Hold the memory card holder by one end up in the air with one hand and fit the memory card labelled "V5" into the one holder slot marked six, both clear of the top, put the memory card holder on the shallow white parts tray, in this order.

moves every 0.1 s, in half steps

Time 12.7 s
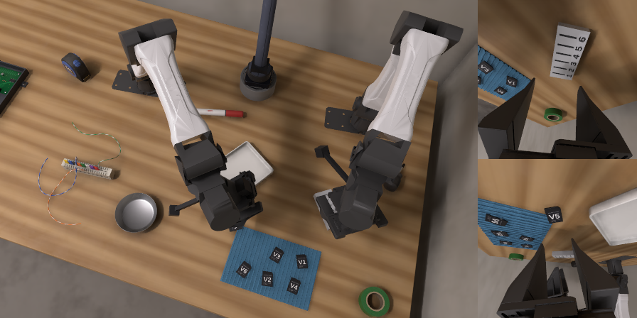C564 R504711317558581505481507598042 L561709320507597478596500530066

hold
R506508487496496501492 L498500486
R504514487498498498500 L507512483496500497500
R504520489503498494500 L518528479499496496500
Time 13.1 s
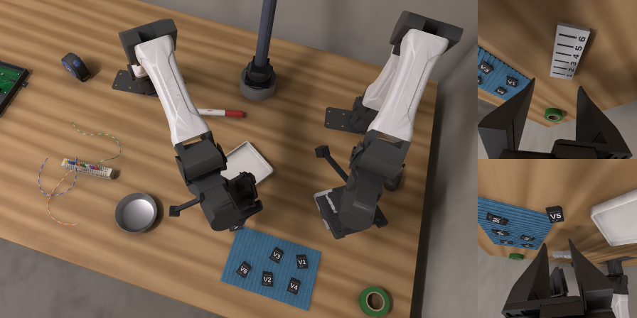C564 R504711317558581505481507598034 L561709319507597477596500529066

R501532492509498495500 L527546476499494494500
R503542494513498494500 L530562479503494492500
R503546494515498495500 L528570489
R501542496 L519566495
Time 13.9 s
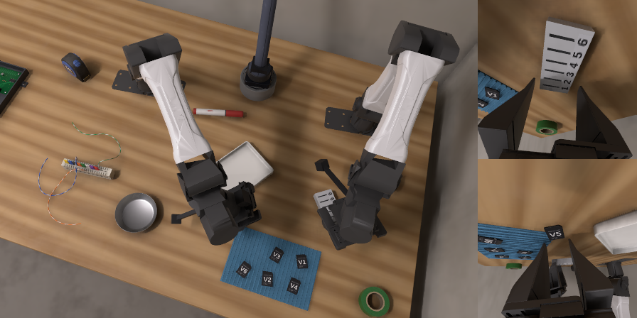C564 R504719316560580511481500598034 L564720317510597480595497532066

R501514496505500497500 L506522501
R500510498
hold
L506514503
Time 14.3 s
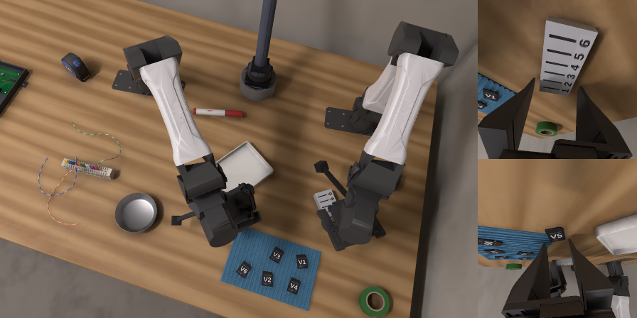C564 R504720316560579512481500598034 L564721317511597479595497532066

L506514503503500496460
R502512498 L506514503505500497460
R502516500505498497500 L505514505505500497460
R502518500 L505512505505500497460
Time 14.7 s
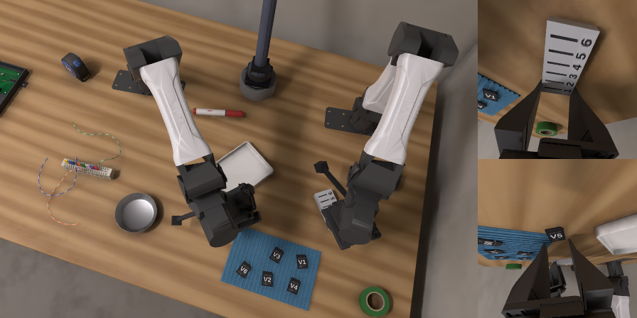C564 R504720316560579512481499598034 L564722317511597479595497532044

R502522502507498497500 L505512505503500496490
R499524504506498499500 L505512505503500496490
R499526504508498501500 L505512505503500496490
R497524504
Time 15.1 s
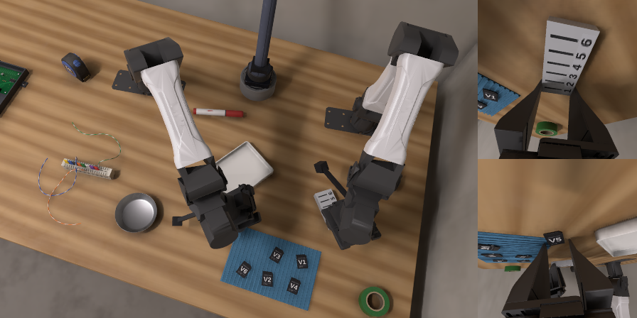C564 R504722317560579514481498598034 L564722317511597479595497532044

hold
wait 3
R500518502504500501497
hold
R500518502506500501497
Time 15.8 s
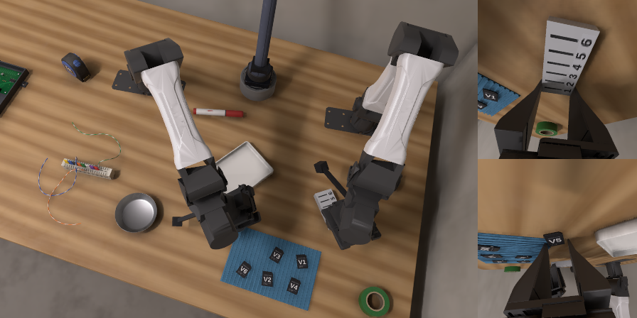C564 R504722317560579514480498598031 L564722317511597479595497532044

R498518502506500501497
R498518502504500501497
R498516502504500499497
R497516504504500501497
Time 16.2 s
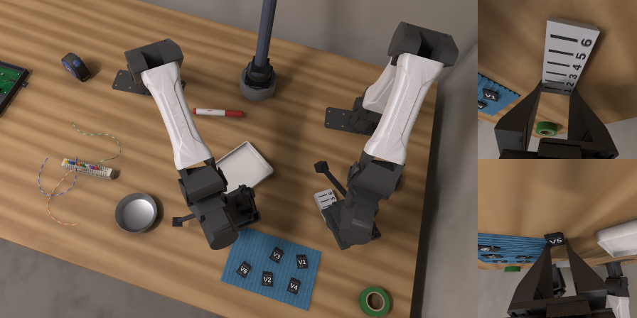C564 R504722316560579514480498598025 L564722317511597479595497532044

R497516504506500501497
hold
R497516506506500501497
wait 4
R497484504502500498500 L500482512506496501500
R500452500501502496500 L489450518508492510500
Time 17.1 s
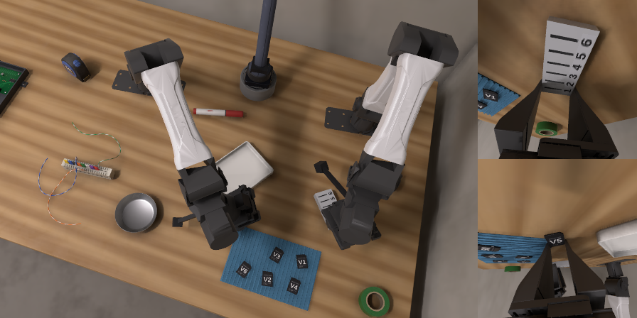C564 R504722316560579514480498598023 L564721317511597479595497533044

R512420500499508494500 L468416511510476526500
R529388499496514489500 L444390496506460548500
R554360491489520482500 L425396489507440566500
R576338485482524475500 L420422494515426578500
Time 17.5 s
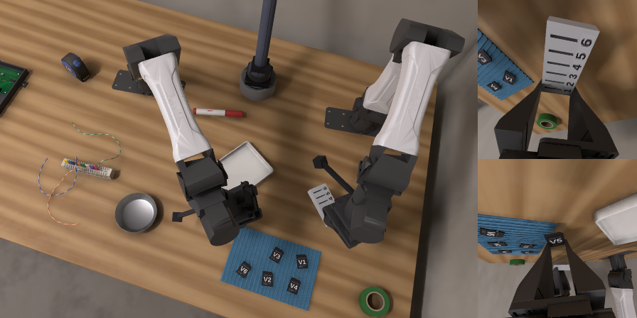C564 R506713316562578510486499599023 L559710316497598482588512547044

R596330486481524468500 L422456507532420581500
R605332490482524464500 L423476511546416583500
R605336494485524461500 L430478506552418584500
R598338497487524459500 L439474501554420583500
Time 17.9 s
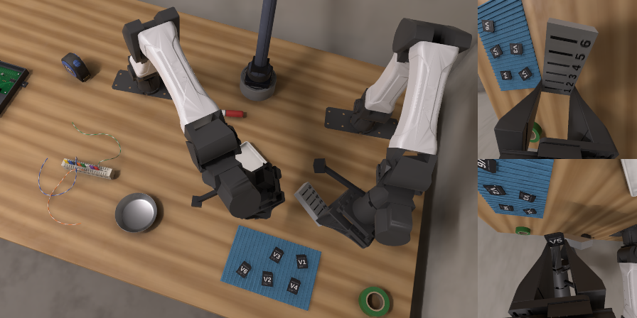C564 R519694316572569498495507600023 L552707316468594491558527577044

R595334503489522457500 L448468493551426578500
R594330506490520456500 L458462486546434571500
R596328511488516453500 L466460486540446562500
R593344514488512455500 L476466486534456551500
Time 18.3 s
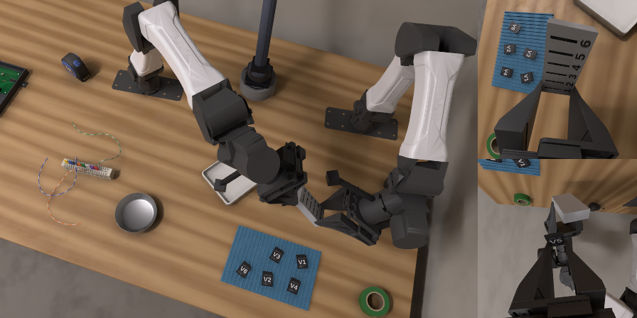C564 R531676317582557490505511599023 L548703315445583495525522594044

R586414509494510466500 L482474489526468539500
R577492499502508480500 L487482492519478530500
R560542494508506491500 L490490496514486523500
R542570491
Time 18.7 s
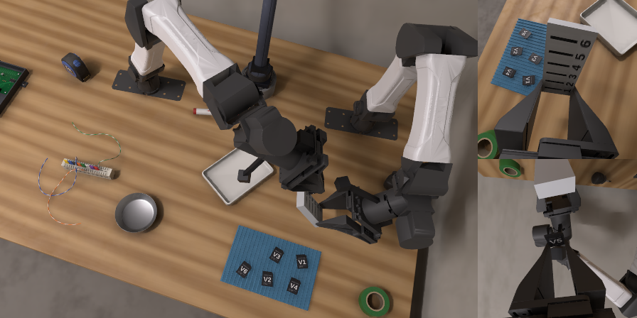C564 R542669319588547487508512599023 L547700314436577495512517598044

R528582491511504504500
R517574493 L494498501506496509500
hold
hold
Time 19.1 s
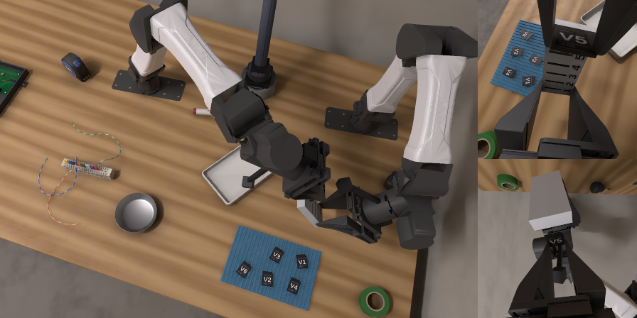C564 R543677318586549489509508599023 L547700314435576495511516598044

R509518495
hold
L496498501
R508520501500498502500 L494486499499498508500
R510520504498494500500 L494474499496498510500
R511518504498492500500 L492466499494498511500
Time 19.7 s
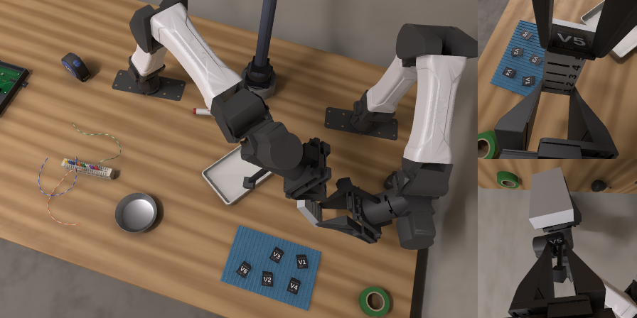C564 R544677318587548488509509599023 L547700314435576495511516598044

R510518504496492499500 L492462501492498513500
L492460501
R510516504498492500500 L492462501
hold
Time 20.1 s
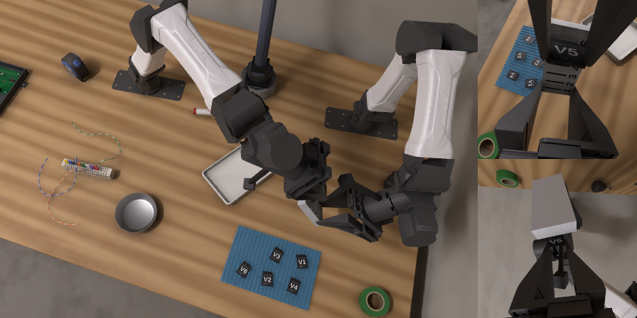C564 R544677318587548489507510599023 L546697314434574493511519598044

R509516506
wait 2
R499526506503498507500
R492536509504500511500
R488538510506500513500
R488540510
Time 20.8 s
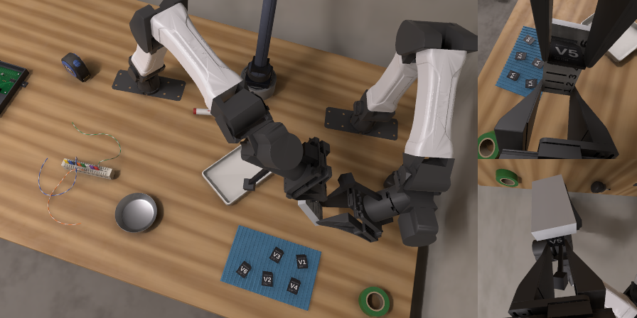C564 R544677318587548489507511599023 L546697314433574493510519598044

hold
hold
R495532507505500509500
hold
hold
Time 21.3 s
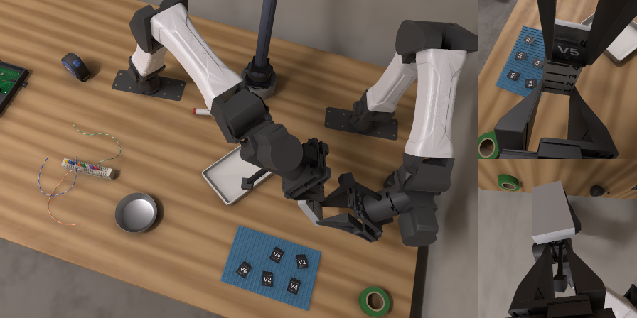C564 R543679318586550489507511599023 L546697314433574493510519598044

R495530507 L496480501495500507500
R495530505503500509500 L498480502492502509500
R495532505 L500480500
R495530505502500511500
L500482500493502507500
hold
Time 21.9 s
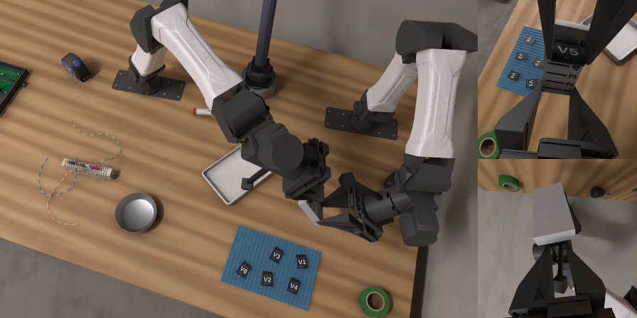C564 R543679318585551488506512599023 L546697314433574493511520597044

hold
R491530503505502509500 L502488498491500503500
R492530501 L505494497492500499500
R490530500504504511500 L507496495490500498500
R490530498 L507496495490500496500
hold
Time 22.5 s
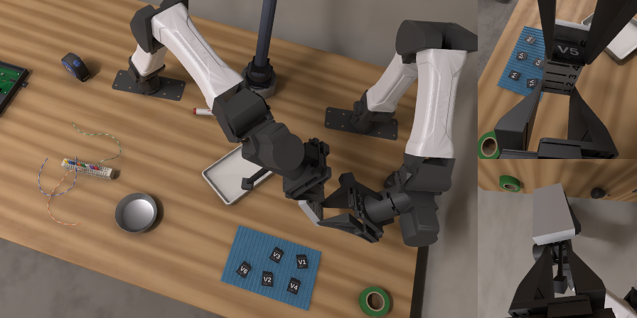C564 R543679318585551488507512599023 L547697314434575492511520597044

hold
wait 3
R494526501
R492528501503502509500
hold
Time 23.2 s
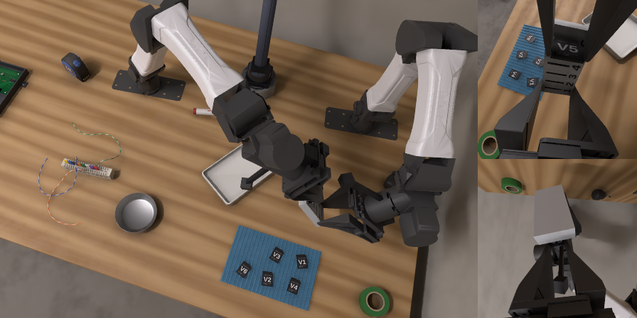C564 R543680318584552487508512599023 L547698314435575492511521597044

R492528499503504509500
hold
hold
hold
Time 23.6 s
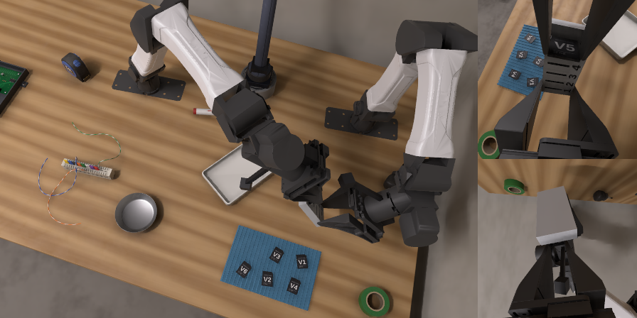C564 R542680317584553486509513599023 L547698314435575492511521597044

hold
R498524510507498505500 L503486505497500506500
R502522514508494503500 L502482513500502510500
R503522517510494502500 L505478515502502513500
R503520519510492500500 L507476517
R503520517 L507476517502502513500
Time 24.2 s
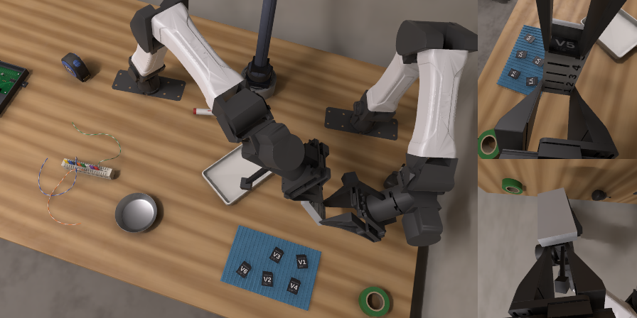C564 R543680318584552487507512599023 L548697314433574493511520597044

R499522516 L505478515502500513500
R491536515511498506500 L502476511500500512500
R481548513514500511500 L501474508498500512500
R480550511516502513500 L499474506
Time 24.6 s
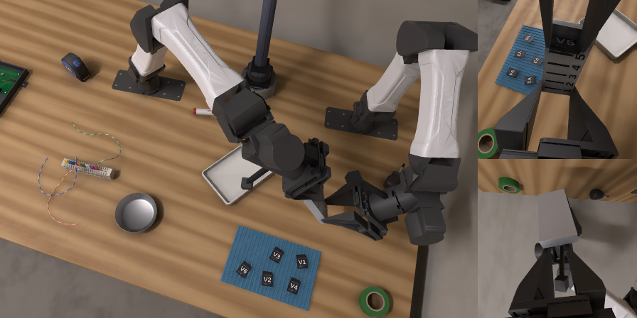C564 R543680318585552489506511599023 L549697315432573494511519598044

L497472506496500511500
L497472504
hold
R482548511514502513500 L497474504
R485542505510502510500 L497478506496500510500
R487536502508502510519 L495484505497502506500
R488534500507502507500
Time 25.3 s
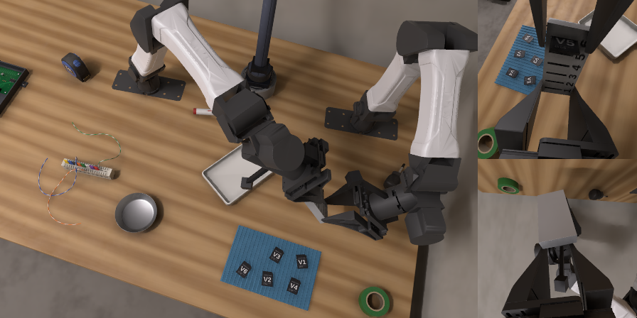C564 R542680319585552489506511599042 L549697315432573494511519598044

hold
R490532498505502507500
R490526498
R483494507505500505500
R471454517504500503500 L495486505497502504500
R456412517502504502500 L493498507494510497500
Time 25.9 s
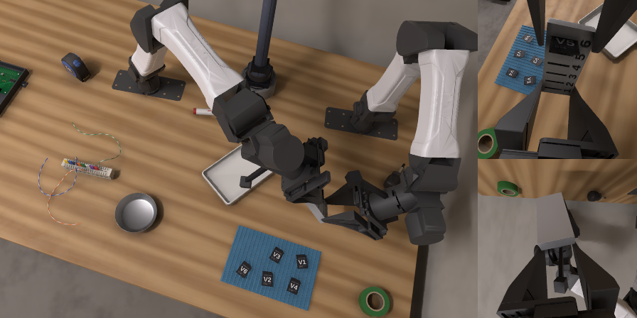C564 R541680319584553490506509599042 L549697316432573494511519598044

R433378513502516502500 L488510508492520488500
R388380505505536507500 L480516511483534481500
R342404501510560512500 L467522514476550473500
R303446502519580518500 L454522516467568468500
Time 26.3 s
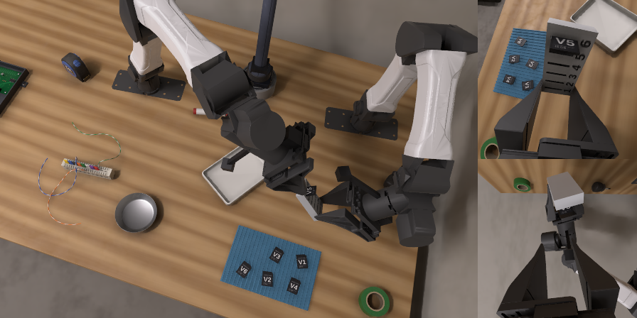C564 R528665319581554479520509598042 L545698318437578499527523594044

R284494505527592521500 L445524523460582462500
R283532509531596520500 L436524529454596459500
R292550514531596518500 L431524533450606459500
R296556529528598515500 L431524537448612458500
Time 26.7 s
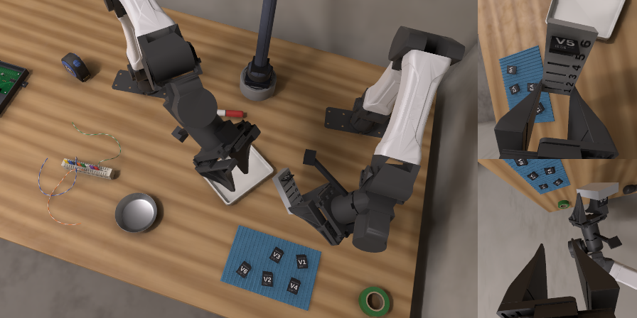C564 R498668319562564455558501581042 L534700322451587505567533566044

R295552545524598512500 L432524539448616458500
R302550565520598512500 L434522541448616458500
R314550575517594509500 L436518540448618458500
R336554577515586509500 L437516538448616460500
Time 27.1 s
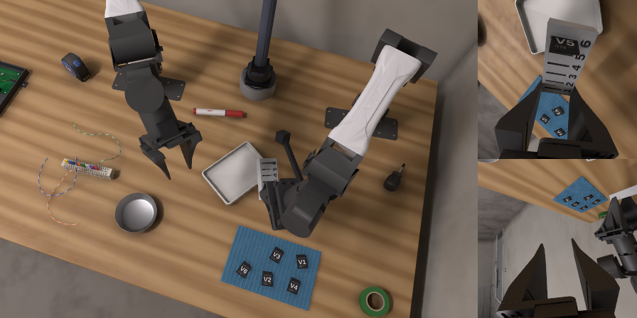C564 R470675328535572440587499549042 L520702328469595504595530512044

R359560577515578507500 L435512533448616462500
R386558569513566506500 L437510534451610467500
R410552561511554504500 L435508533453604469500
R434540549510540504500 L432508529456592476500
